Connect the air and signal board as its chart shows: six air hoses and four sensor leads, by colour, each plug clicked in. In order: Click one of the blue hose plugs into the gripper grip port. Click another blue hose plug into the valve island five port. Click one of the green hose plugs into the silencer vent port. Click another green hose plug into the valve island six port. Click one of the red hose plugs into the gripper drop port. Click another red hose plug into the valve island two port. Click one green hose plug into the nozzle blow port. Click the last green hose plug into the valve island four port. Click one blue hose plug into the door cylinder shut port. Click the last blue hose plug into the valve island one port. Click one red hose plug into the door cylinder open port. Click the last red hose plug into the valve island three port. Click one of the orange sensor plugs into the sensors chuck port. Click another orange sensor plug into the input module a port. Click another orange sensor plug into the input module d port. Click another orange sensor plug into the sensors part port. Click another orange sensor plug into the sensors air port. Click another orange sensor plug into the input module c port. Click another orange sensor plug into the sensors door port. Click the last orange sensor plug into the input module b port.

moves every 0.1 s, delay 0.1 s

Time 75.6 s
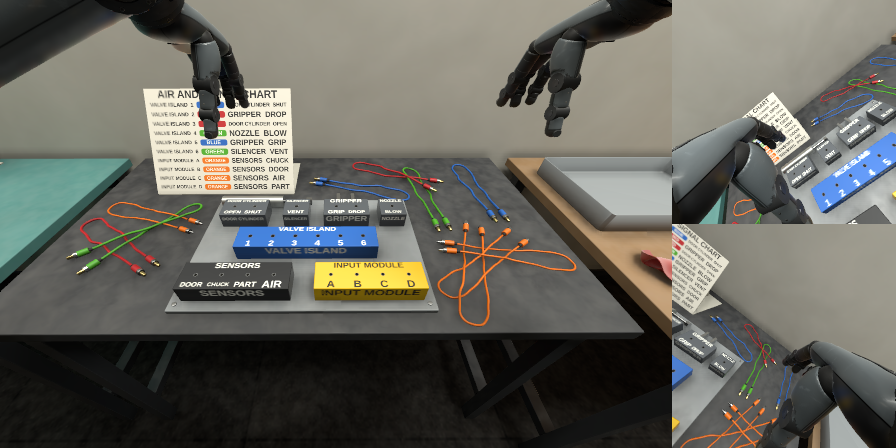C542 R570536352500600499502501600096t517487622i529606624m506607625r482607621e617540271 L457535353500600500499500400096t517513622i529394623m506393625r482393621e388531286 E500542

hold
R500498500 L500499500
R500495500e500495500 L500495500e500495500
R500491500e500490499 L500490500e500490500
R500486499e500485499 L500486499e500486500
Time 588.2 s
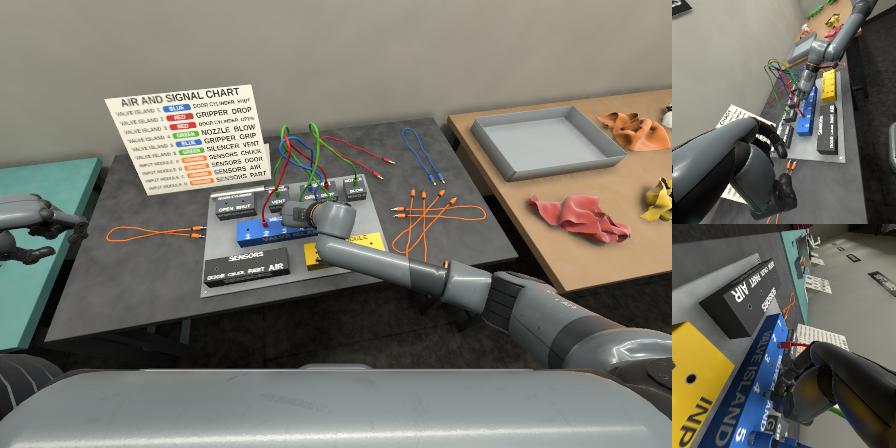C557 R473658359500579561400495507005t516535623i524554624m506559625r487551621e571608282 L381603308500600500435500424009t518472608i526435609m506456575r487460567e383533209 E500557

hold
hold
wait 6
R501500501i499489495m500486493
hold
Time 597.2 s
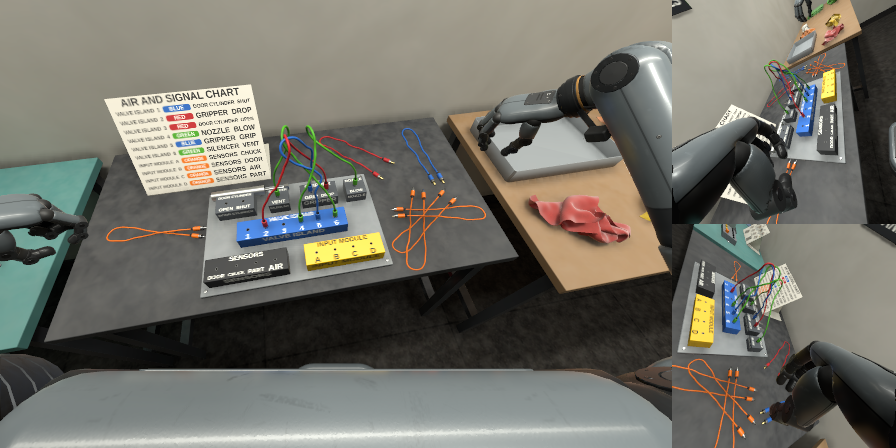C557 R589599363507599512417499556025t516526624i525568625m506568625r486568621e615582265 L381603308500600500435500424009t518472608i526435609m506456575r487460567e383533208 E500557

R541492471497503502500
R538493466496503502500
R532494461496503501500e505501471
R527496457497502501500
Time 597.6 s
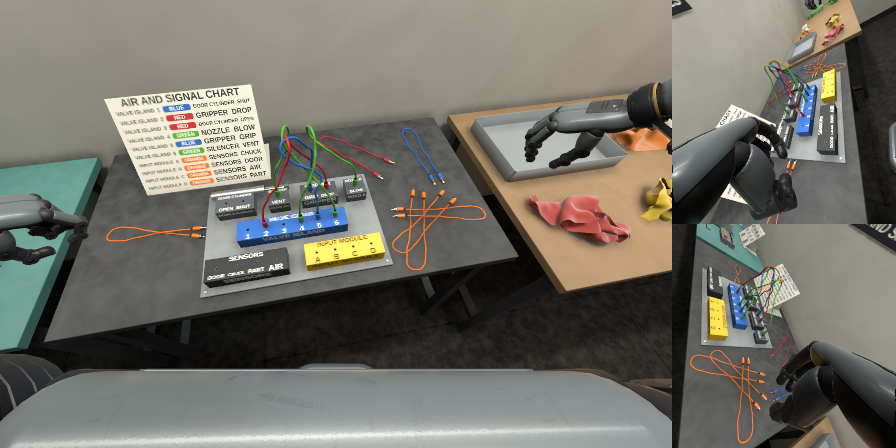C557 R606596349504600508420499560025t516526624i525568625m506568625r486568621e619579253 L381603308500600500435500424009t518472608i526435609m506456575r487460567e383533209 E500557

R525497454497502502500
R524497454496503502500
R523499455496503502500
R522501458496502501500
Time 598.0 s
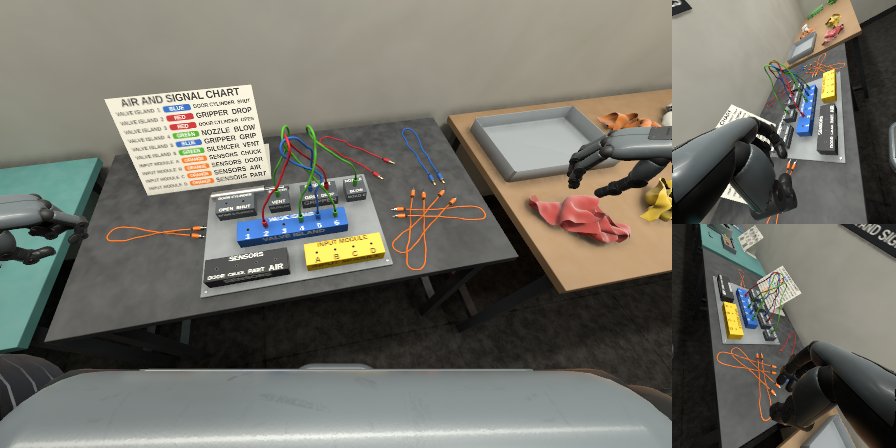C557 R617594330502600504423499563025t516526624i525568625m506568625r486568621e619582239 L381603308500600500435500424009t518472608i526435609m506456575r487460567e383533209 E500557

R519504470496502501500
R514506482497502501500
R507506492
hold
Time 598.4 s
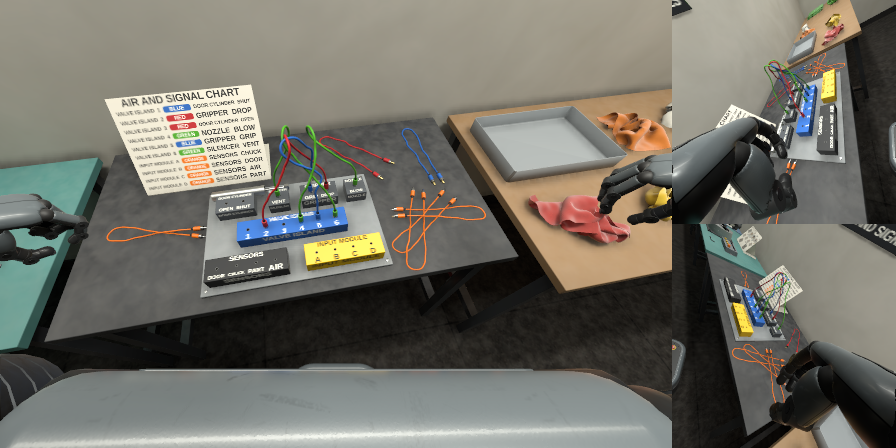C557 R624596318500600501424500565025t516526624i525568625m506568625r486568621e617584230 L381603308500600500435500424009t518472608i526435609m506456575r487460567e383533209 E500557

hold
hold
hold
hold
Rt500499500i500502501m500499499
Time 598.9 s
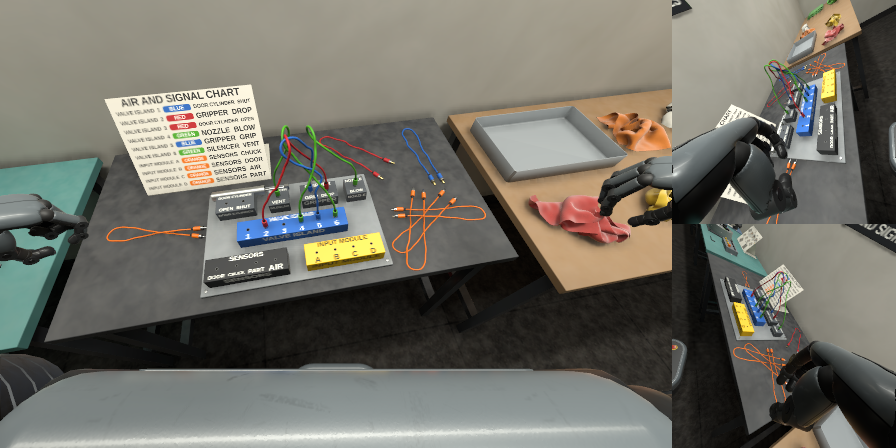C557 R624596318500600500424500565025t516526624i525568625m506568625r486568621e617584229 L381603308500600500435500424009t518472608i526435609m506456575r487460567e383533209 E500557

Rt500491501i501511502m500491494r500495498
Rt500477501i502524502m500481478r502480485
Rt501468499i503529500m500480464r502474468
Rt501470497i503527497m500487461r501478453
Rm500494472
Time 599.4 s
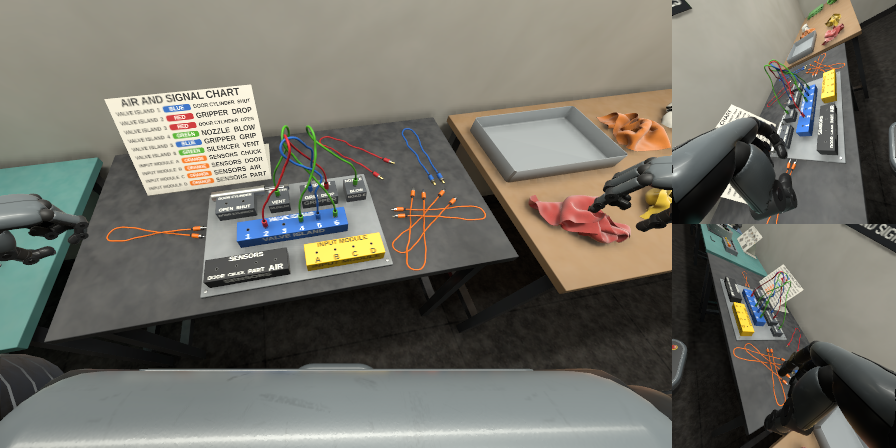C557 R624596318500600500424500565047t516506625i527590627m506549603r487549606e617584229 L381603308500600500435500424009t518472608i526435609m506456575r487460567e383533209 E500557

Rm500497489
Rm500499495r500500494
Rr500501496
Rt500499500
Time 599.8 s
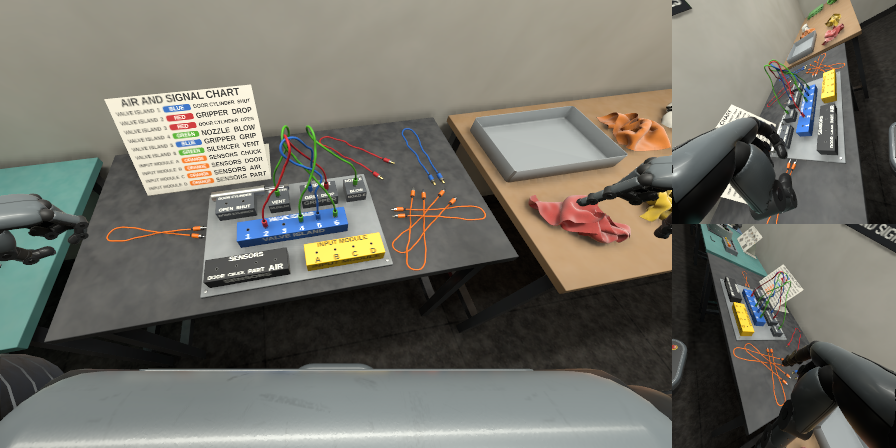C557 R624596318500600500424500565070t517488622i529605624m506543577r487539570e617584229 L381603308500600500435500424009t518472608i526435609m506456575r487460567e383533209 E500557

Rm500500499r500501498
hold
hold
B506500492
B516500477
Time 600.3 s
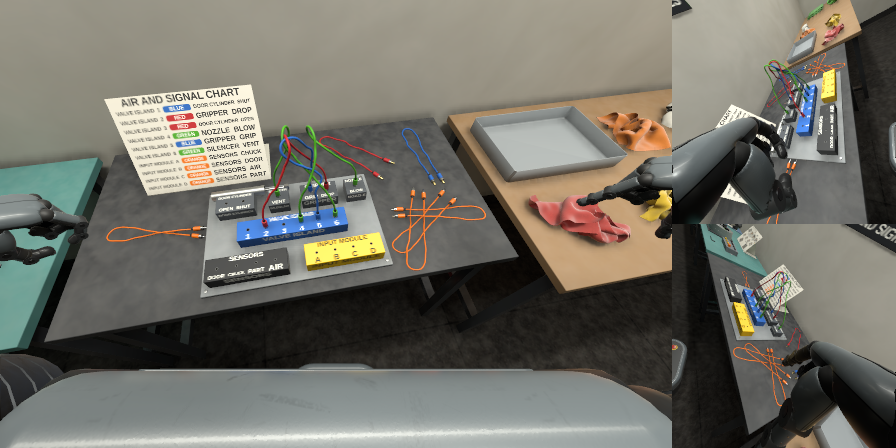C557 R624596318500600500424500565071t517487622i529605624m506544575r487540567e617584229 L381603308500600500435500424009t518472608i526435609m506456575r487460567e383533209 E500557

L501501503 B528499459
R502502505 B538498445
L502501507 B545497437
R502502503 B548497434
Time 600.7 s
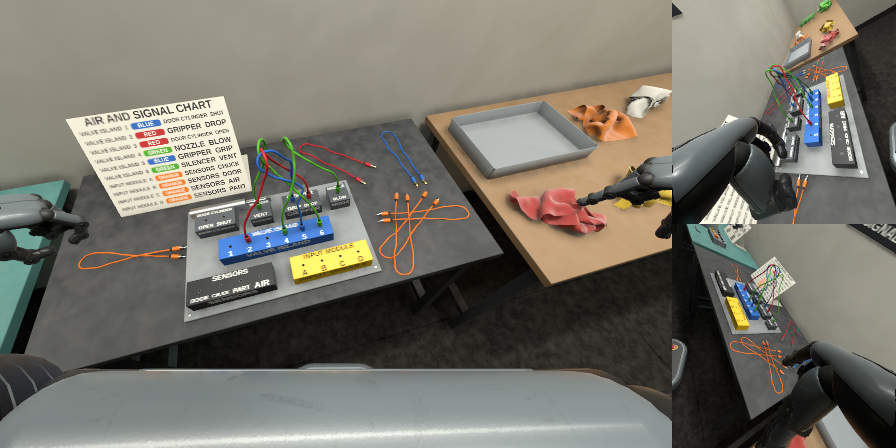C557 R624596318501600500424500565071t517487622i529605624m506544575r487540567e618584230 L381603308500600501435501424009t518472608i526435609m506456575r487460567e383534210 E500557

L502499501 B548497436
B543498443
B536498453
L499499497 B526499466
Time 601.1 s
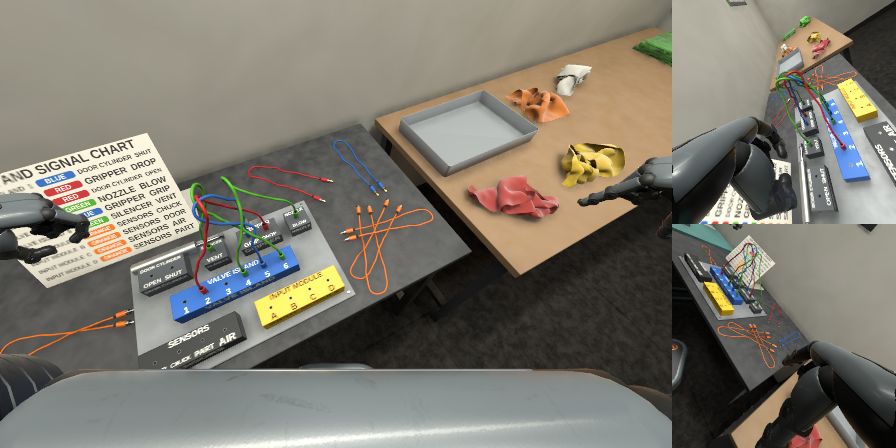C557 R624596317500600500424501565071t517487622i529605624m506544575r487540567e617584228 L381603308500600500435500424009t518472608i526435609m506456575r487460567e382533208 E500557

B513500483
R498498497 L498499495 B504500500
B501500512
B502500521
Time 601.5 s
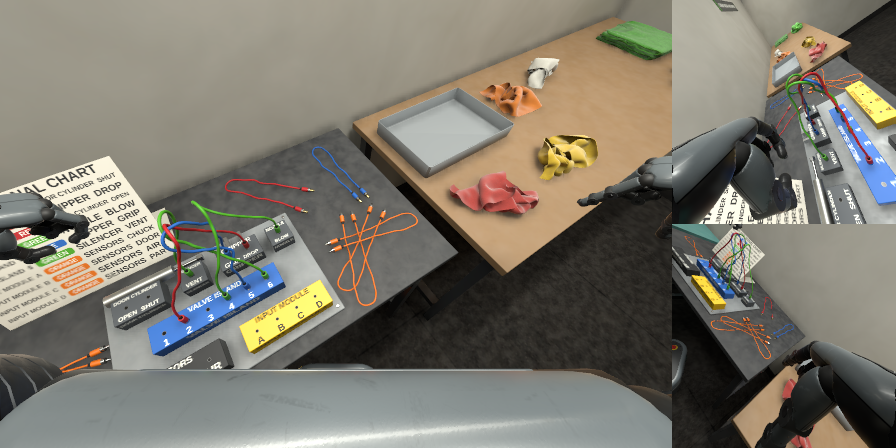C557 R624596317500600500424500565071t517487622i529605624m506544575r487540567e617584228 L381603307500600499435499424009t518472608i526435609m506456575r487460567e382533208 E500557

B503500529
R500502505 L500501503 B505500538
B506500547
R499500501 L500500499 B507500555
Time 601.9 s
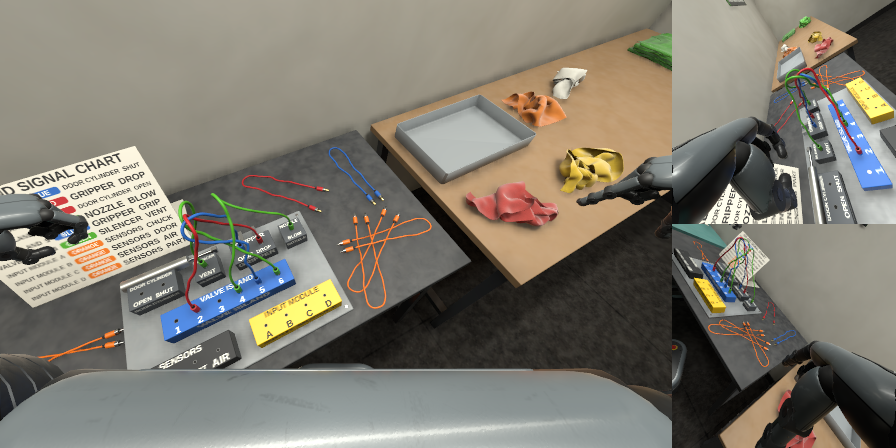C557 R624596318500600500424500565071t517487622i529605624m506544575r487540567e617584229 L381603308500600500435500424009t518472608i526435609m506456575r487460567e383533209 E500557

L499500497500499499500 B508500562
B509500568
R499499501 B509500573
B510501577
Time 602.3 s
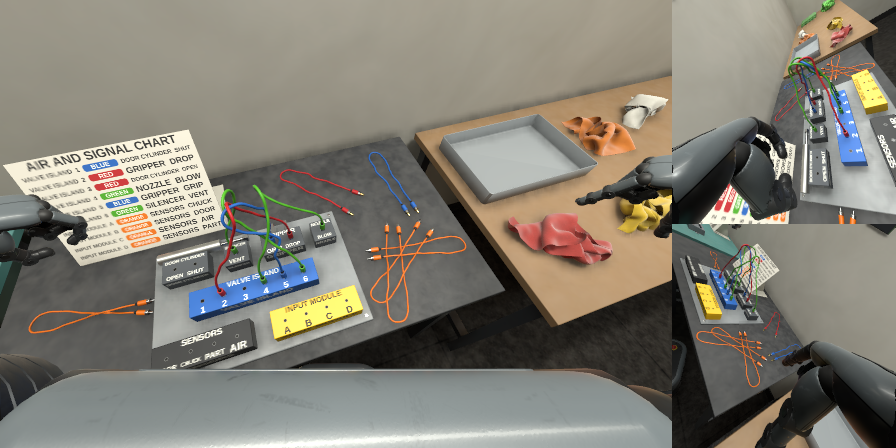C557 R624596318500600500424500565071t517487622i529605624m506544575r487540567e617584230 L381603307500600500435500424009t518472608i526435609m506456575r487460567e383533209 E500557

B511501580
R499500500500499500500 L499500500 B511501582
B510501582
R499500500500500500500 L499500499 B510501581
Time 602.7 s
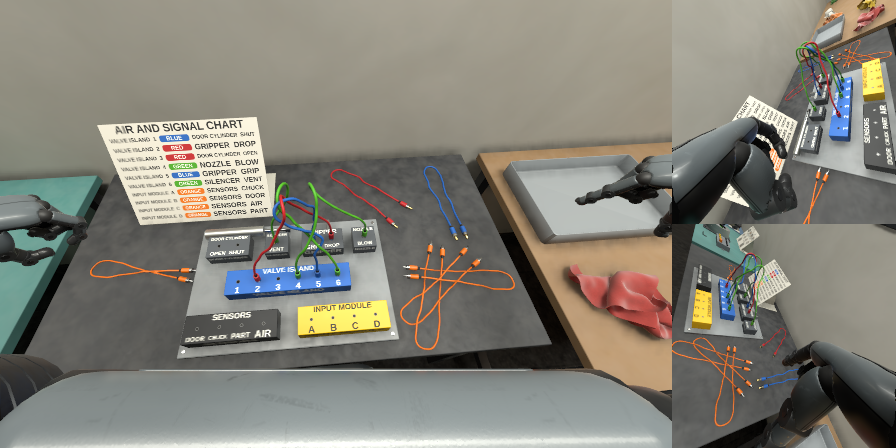C557 R623596318500600500424500565071t517487622i529605624m506544575r487540567e617584229 L380603307501600500435500424009t518472608i526435609m506456575r487460567e383533208 E500557

R500500499 B510501578
B510501574
B509501570
B509501564
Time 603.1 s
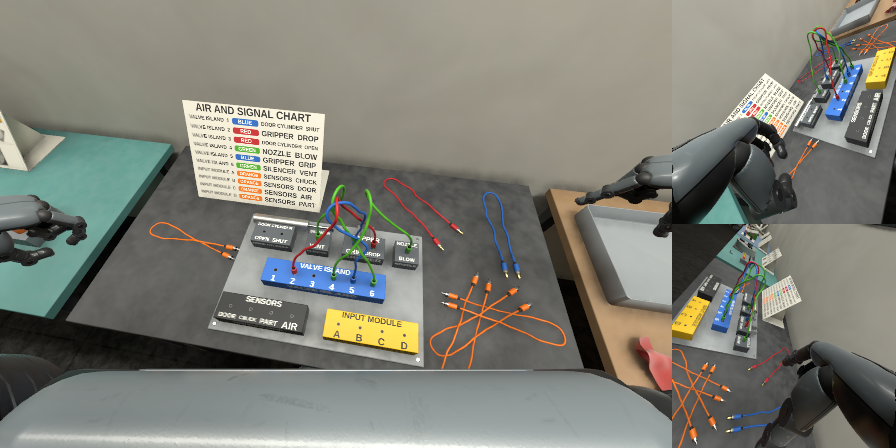C557 R623596318500600500424500565071t517487622i529605624m506544575r487540567e617584230 L380603307501600500435500424009t518472608i526435609m506456575r487460567e383533208 E500557

R500499499 L500500500 B508500557
B507500549
R501500499 L501500500 B505500541
B504500533
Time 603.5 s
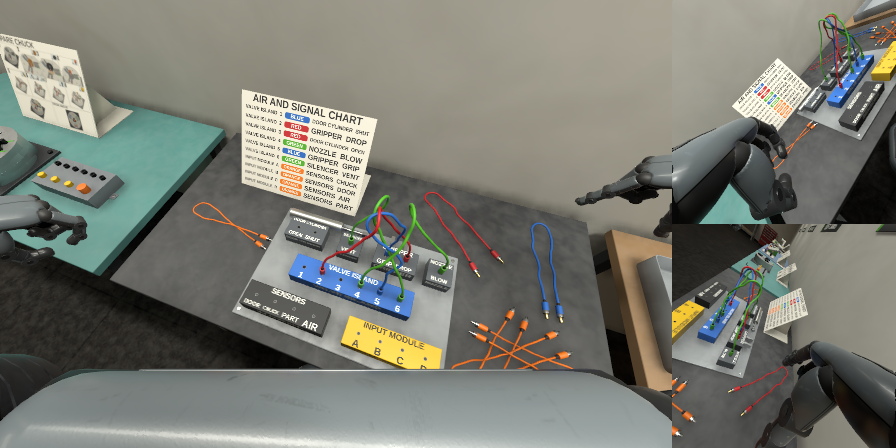C557 R624596318500600500424500565071t517487622i529605624m506544575r487540567e618584229 L381603307501600500435500424009t518472608i526435609m506456575r487460567e383533208 E500557

B503500523
R501500499 B502500513
R501500499 L501500501500501500500
hold
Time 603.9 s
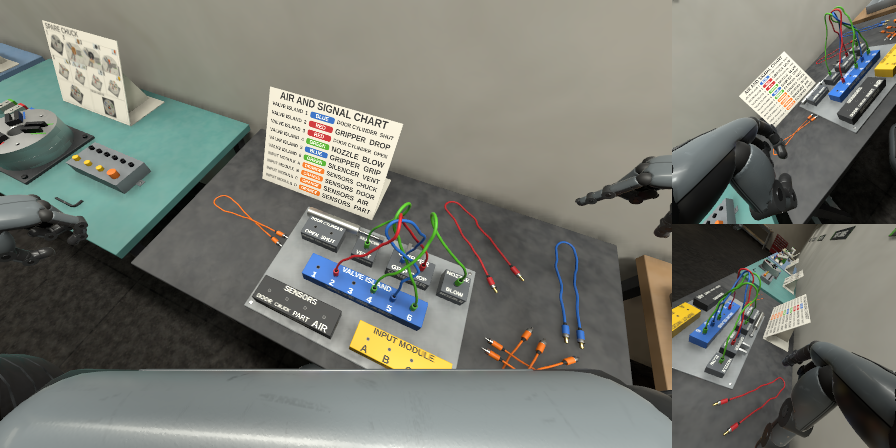C557 R624596318500600500424500565071t517487622i529605624m506544575r487540567e617584230 L381603307501600500435500424009t518472608i526435609m506456575r487460567e383533208 E500557

hold
hold
hold
hold
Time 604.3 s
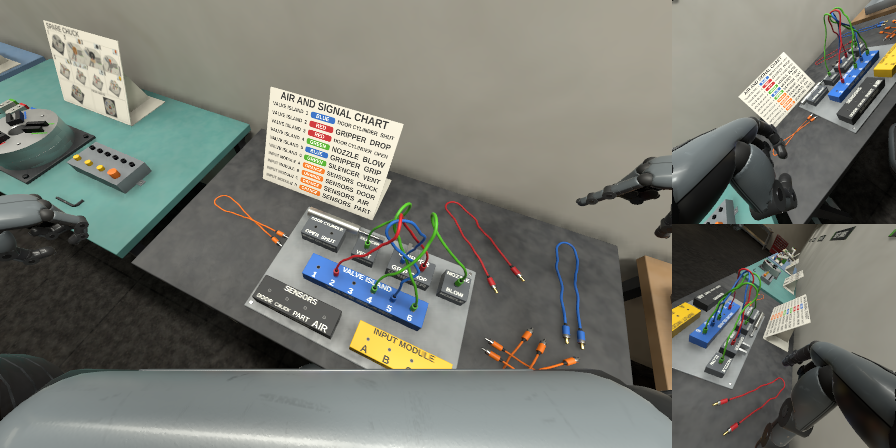C557 R624596318500600500424500565071t517487622i529605624m506544575r487540567e617584230 L381603308501600500435500424009t518472608i526435609m506456575r487460567e382533209 E500557

R500501500 L500501500
R500504500e500504500 L500504500e500504500
R500510500e500511500 L500510500e500511500
R500517500e500517500 L500517500e500518500
R500522500e500521499 L500522500e500520500
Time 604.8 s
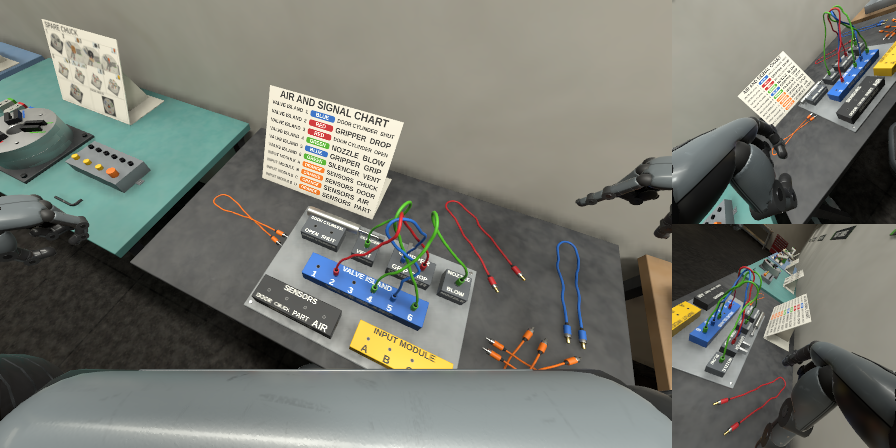C557 R624596318500600500424500565071t517487622i529605624m506544575r487540567e617584230 L381603308501600500435500424009t518472608i526435609m506456575r487460567e382533209 E500557

R500527500e499523499 L500526500e499521501
R500524500e499522499 L500524500e499520501
R500520500e500520500 L500520500e500519500
R500519500e500520500 L500519500e500520500
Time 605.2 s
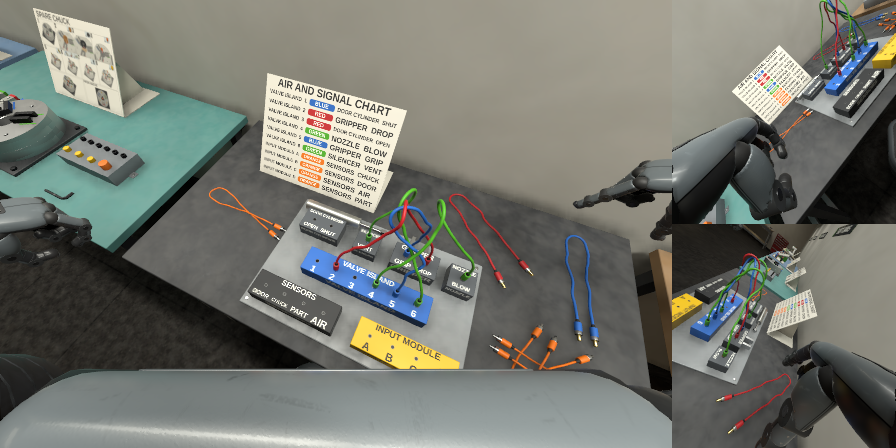C557 R624598318500600500424500565071t517487622i529605624m506544575r487540567e617585229 L381605307501600500435500424009t518472608i526435609m506456575r487460567e382533209 E500557

R500520500e500520500 L500520500e500521500
R500520500e500520500 L500520500e500520500
R500520500e500520500 L500520500e500520500
R500520500e500520500 L500519500e500520500
